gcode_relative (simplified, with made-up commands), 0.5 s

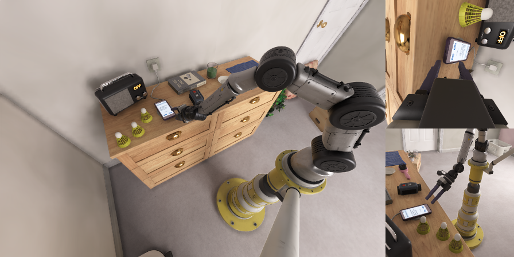R 546 282 51, 76 12 -64, 63 10 77, 46. Camera 63 462 598, 51 -31 -80, -52 -86 0

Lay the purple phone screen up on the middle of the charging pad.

G91 G1 X-31.6 Y-5.2 Z57.0
